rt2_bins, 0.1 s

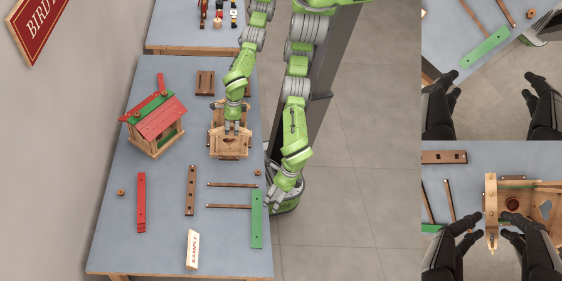R 317 205 182, 0 0 -100, -25 -97 0, 32, tips 18 -24 147, 18 24 147, -18 24 147, -18 -23 146. L 234 561 203, 0 1 -100, -82 -57 -1, 118, tips 18 66 147, 18 -68 147, -18 -68 147, -18 67 147. Base. Camera 629 1081 1254, -16 -60 -78, -97 23 1

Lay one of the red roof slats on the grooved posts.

0 128 128 135 128 128 128 192 128 128 128 128 128 128 128 128 128 128 128 128 128 128 128 128 128 128 51 128 126 128 128 131 128 128 131 128 128 125 128 128 128 128
